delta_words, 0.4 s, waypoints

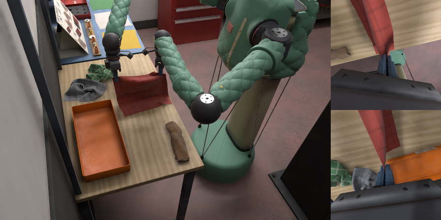R -206 978 1158, 4 99 -12, 31 -13 -94, 2. L 25 978 1227, 0 100 0, 16 0 99, 3. Base. Camera 2011, 4 72 70, 100 -5 0

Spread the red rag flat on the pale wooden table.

R left 9 down 31 away 26 tipnear 1 close 1 L left 8 down 31 away 26 cw 2 open 3 B500500500
